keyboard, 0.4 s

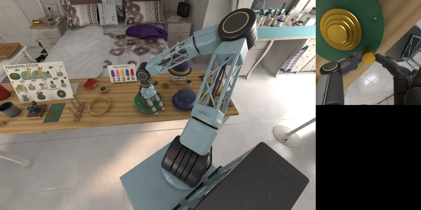R -69 763 606, 3 100 -4, 68 -5 -74, 25, tips 0 -25 175, 30 122 159, 0 24 177, -30 122 159. Base. Camera 871, 0 79 61, 100 0 0

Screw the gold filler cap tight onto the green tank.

> f7 x14
